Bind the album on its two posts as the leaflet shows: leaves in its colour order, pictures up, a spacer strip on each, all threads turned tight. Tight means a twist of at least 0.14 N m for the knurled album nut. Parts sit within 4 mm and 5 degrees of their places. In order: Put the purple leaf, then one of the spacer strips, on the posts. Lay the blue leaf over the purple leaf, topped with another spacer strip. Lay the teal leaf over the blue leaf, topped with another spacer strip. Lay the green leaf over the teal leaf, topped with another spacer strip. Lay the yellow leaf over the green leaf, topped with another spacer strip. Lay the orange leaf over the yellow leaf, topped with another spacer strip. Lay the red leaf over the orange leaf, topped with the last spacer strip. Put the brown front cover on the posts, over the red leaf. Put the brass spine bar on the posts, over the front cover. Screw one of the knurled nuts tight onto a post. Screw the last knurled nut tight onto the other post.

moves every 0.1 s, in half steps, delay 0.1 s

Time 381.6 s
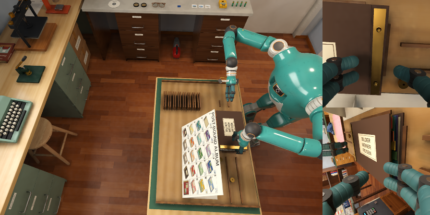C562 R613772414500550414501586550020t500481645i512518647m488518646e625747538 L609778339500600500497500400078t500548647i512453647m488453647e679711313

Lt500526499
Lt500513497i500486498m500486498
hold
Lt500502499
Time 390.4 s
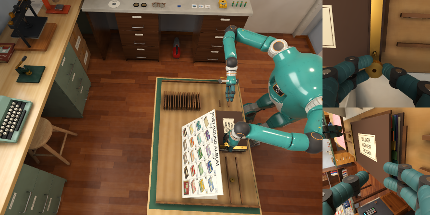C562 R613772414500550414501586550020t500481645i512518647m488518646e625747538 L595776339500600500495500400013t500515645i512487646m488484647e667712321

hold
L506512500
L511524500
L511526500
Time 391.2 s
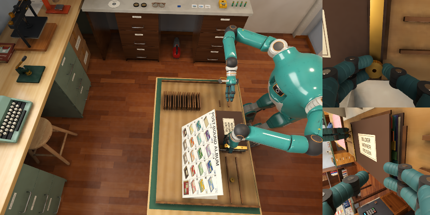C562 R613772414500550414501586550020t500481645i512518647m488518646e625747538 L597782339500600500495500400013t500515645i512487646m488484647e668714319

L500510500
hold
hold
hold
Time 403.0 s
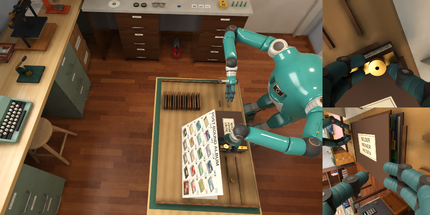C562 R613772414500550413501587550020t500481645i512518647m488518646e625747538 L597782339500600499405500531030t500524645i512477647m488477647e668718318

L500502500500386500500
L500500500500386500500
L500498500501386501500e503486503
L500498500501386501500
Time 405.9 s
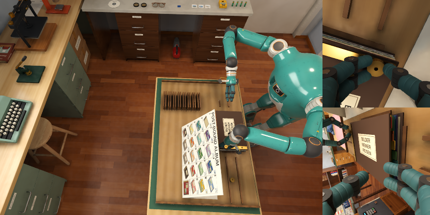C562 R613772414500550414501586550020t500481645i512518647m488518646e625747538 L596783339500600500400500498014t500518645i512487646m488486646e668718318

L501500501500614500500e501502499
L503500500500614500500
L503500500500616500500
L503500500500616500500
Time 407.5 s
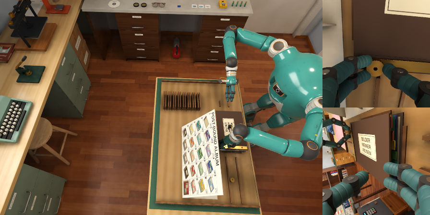C562 R613772414500550414501586550020t500481645i512518647m488518646e625747538 L597783339500600500599500489015t500517645i512486647m488485646e668724316

L500500500500506500500t500502500i500498500m500498500
Lt500503500i500497500m500497500
Lt500504500i500496500m500496500
Lt500506500i500492500m500493500
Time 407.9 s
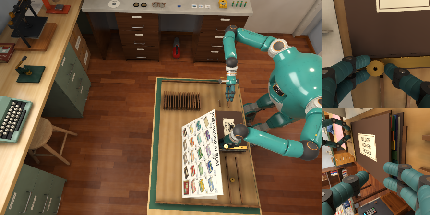C562 R613772414500550414501586550020t500481645i512518647m488518646e625747538 L597783339500600500599500486021t500520645i512483647m488482647e668724316

Lt500503500i500494500m500495500
hold
L500498500500480500500
L500496500500436500500e501492501
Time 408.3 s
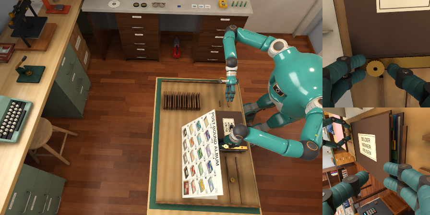C562 R613772414500550414501586550020t500481645i512518647m488518646e625747538 L597783339500600500600500492030t500524645i512477647m488477647e668724316

L500496500500400500500
L500498500500388500500
L500498500500386500500e501492501
L500500500500386500500
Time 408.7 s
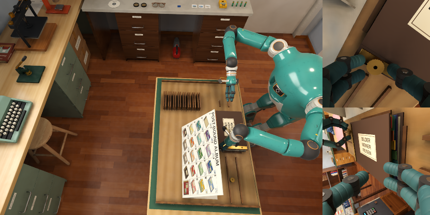C562 R613772414500550413501587550020t500481645i512518647m488518646e625747538 L597783339500600500576500565030t500524645i512477647m488477647e668722317

L499500499500386500500
L499502499500386500500e500492503
L500500500500384500500
L501498501500384500500
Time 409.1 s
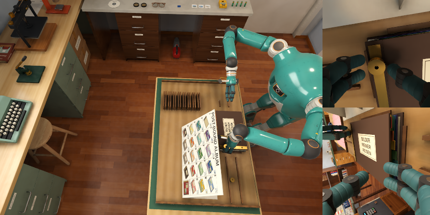C562 R613773414500550414501586550020t500481645i512518647m488518646e625747538 L597783339500600500502500600030t500524645i512477647m488477647e668721317

L500498500500386500500
L500500500500386500500e500490503
L500502500500386500500
L500500500500386500500
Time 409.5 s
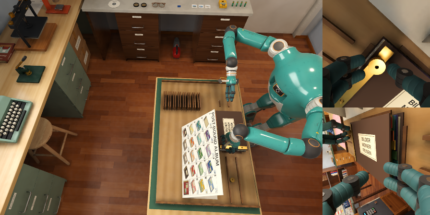C562 R613772414499550413501587550020t500481645i512518647m488518646e625747538 L597782339500600500426500568030t500524645i512477647m488477647e668719318

L500500500500386500500e499490504
L499500499500386500500
L500500500500386500500
L500500500500386500500
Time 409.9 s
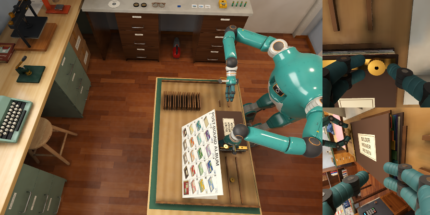C562 R613772414500550413501587550020t500481645i512518647m488518646e625747538 L597782339500600500401500490030t500524645i512477647m488477647e668717318

L500500500500386500500e502486504
L500500500500386500500
L500498500500386500500
L500500500500386500500
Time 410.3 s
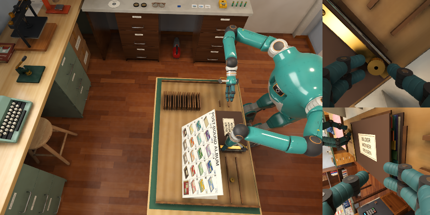C562 R613772414500550414501586550020t500481645i512518647m488518646e625747538 L597783339500600500441500419030t500524645i512477647m488477647e668715319

L500500500500386500500
L500500500500386500500
L500502500500386500500t500496500i500505500m500505500e499486507
L500504500500386500500
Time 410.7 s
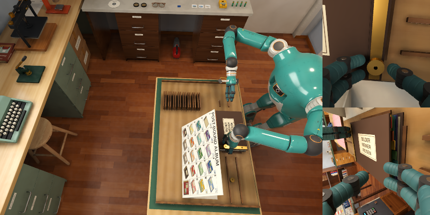C562 R613772414500550414501586550020t500481645i512518647m488518646e625747538 L597783339500600499522499402028t500523645i512478647m488478647e668713320

L500502500501406501500t500496500i500505500m500505500
L500502500501450501500t500496500i500505500m500505500
L499500499500484500500t500496500i500505500m500505500
Lt500496500i500505500m500505500
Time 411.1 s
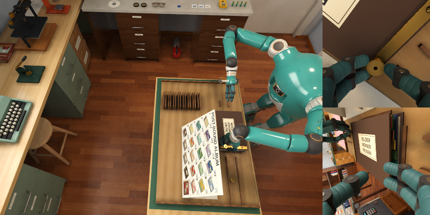C562 R613772414500550414501586550020t500481645i512518647m488518646e625747538 L597783339500600500561500421018t500518645i512484647m488484647e668712320

Lt500501500i500501500m500505500
Lt500497499i500502499m500502499
Lt500493497i500505498m500504498
L500502500500522500500t500491497i500506498m500504498
L500500500500566500500m500505498
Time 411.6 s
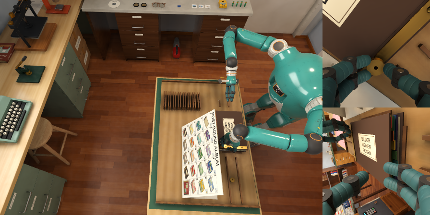C562 R613772414500550414501586550020t500481645i512518647m488518646e625747538 L597783339500600500556500417015t500518645i512485647m488486646e668713320

L500500500500600500500i500506498
L500500500500612500500e500506497
L501500501500614500500t500492497i500507498m500506498
L501500501500614500500t500491496i500508497m500507497
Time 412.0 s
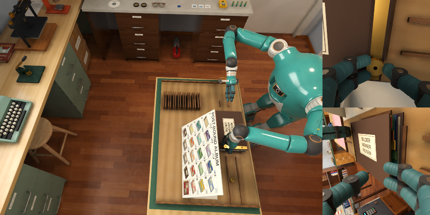C562 R613772414499550414501586550020t500481645i512518647m488518646e625747538 L596783339500600500482500402015t500517645i512485647m488486646e668714319

L501500501500614500500t500489496i500508497m500508497
L500500500500614500500m500507497
L501500499500614500500e501502499
L503500500499614501500
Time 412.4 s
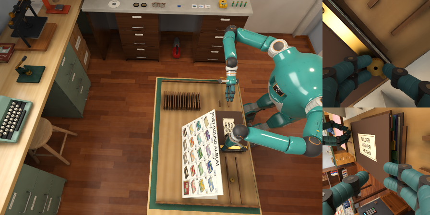C562 R613772414500550414501586550020t500481645i512518647m488518646e625747538 L596783339500600500414500448014t500517645i512486646m488486646e668717319

L503500500499614501500
L501500499499614499500
L501500499499614499500
L501500499500614500500
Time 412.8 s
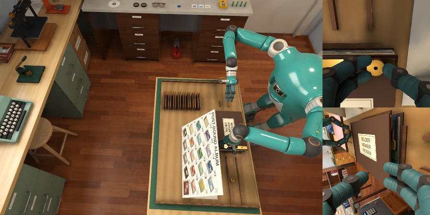C562 R613772414500550413501586550020t500481645i512518647m488518646e625747538 L596783339500600500404500530014t500517645i512486646m488486646e668719318

L501500499500614500500e503504497
L501500499500614500500
L501500499500614500500
L500500497500616500500
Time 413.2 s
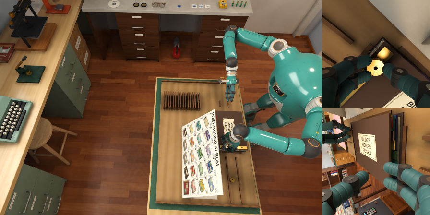C562 R613772414500550413501587550020t500481645i512518647m488518646e625747538 L597783339500600500459500591014t500517645i512486646m488486646e668720317

L500500497499614501500e501502499
L500500497499614501500
L500500497499614501500
L499500499500614500500
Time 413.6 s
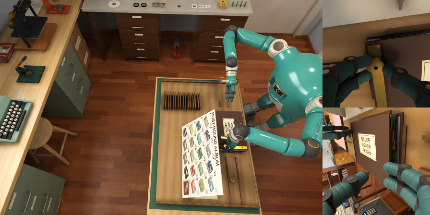C562 R613772414500550413501587550020t500481645i512518647m488518646e625747538 L597783339500600500541500591014t500517645i512486646m488486646e668722317

L499500499500614500500e500502500
L499500499499614501500
L499500499499614501500
L499500499500614500500
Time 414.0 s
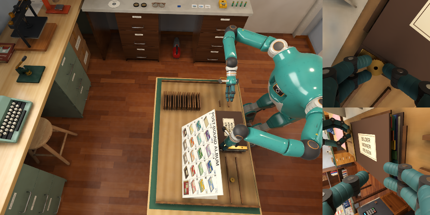C562 R613772414500550413501587550020t500481645i512518647m488518646e625747538 L597783339500600500595500530014t500517645i512486646m488486646e668723317

L499500499500594500500t500494498i500504499m500503499
L500500500500552500500t500499500i500501500m500501500
Lt500501500i500499500m500499500
Lt500503500i500498500m500497500
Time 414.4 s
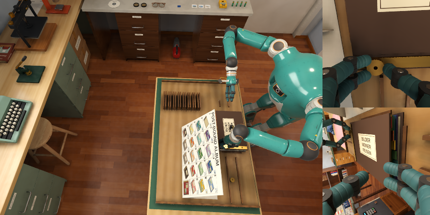C562 R613772414500550414501586550020t500481645i512518647m488518646e625747538 L597783339500600500599500487016t500518646i512485647m488485646e668724316

Lt500504500i500496500m500496500
Lt500506500i500493500m500493500
Lt500504500i500493500m500493500
Li500495500m500495500
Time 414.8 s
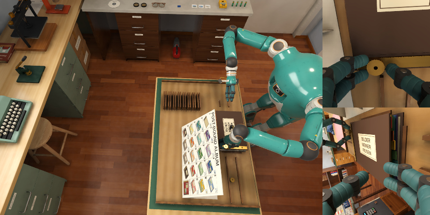C562 R613772414500550414501586550020t500481645i512518647m488518646e625747538 L597783339500600500599500487027t500524646i512479647m488479646e668724316

L499500501500498500500i500498500
L499498501500462500500e500490503
L500496500500418500500
L501496499500394500500
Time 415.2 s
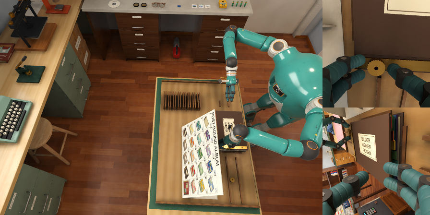C562 R613772414500550413501586550020t500481645i512518647m488518646e625747538 L597783339500600500599500516030t500524645i512477647m488477646e668723317

L500500500500388500500
L500500500500386500500
L500500500500386500500e501492501
L500500500500386500500
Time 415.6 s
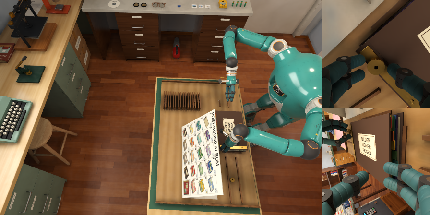C562 R613772414500550414501586550020t500481645i512518647m488518646e625747538 L597783339500600500554500584030t500524645i512477647m488477646e668722317

L500500500500386500500
L500500500500386500500e499488504
L500500500500386500500
L500500500500386500500
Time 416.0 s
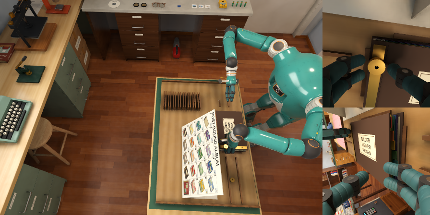C562 R613772414500550414501586550020t500481645i512518647m488518646e625747538 L597783339500600500473500596030t500524645i512477647m488477646e668720318

L500500500500386500500
L500500500500386500500
L500500500500386500500e503488503
L500500500500386500500
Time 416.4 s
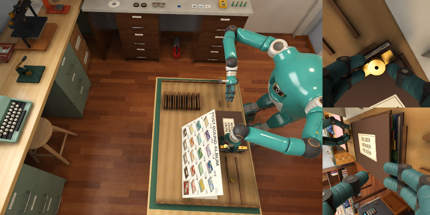C562 R613772414500550414501586550020t500481645i512518647m488518646e625747538 L597783339500600500410500544030t500524645i512477647m488477646e668718318

L500500500500386500500
L500500500500386500500
L500500500501386501500
L500500500500386500500e502488504
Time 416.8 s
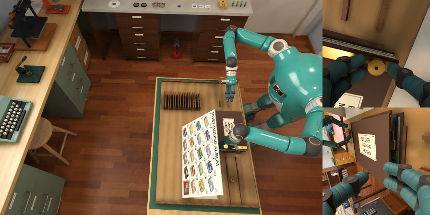C562 R613772414500550414501586550020t500481645i512518647m488518646e625747538 L597783339500600500407500462030t500524645i512477647m488477646e668717318

L501500499500386500500
L499500501500388500500
L500500500500388500500
L500500500500386500500e502488504
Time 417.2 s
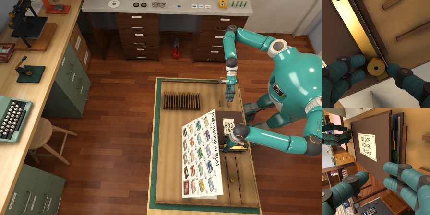C562 R613772414500550413501586550020t500481645i512518647m488518646e625747538 L597783339500600499466499406030t500524645i512477647m488477646e668715319

L500500500501386501500t500498500i500503500m500502500
L500502500501386501500t500495500i500506500m500505500
L500506500501388499500
L500504500501424499500t500495500i500506500m500505500e497492506
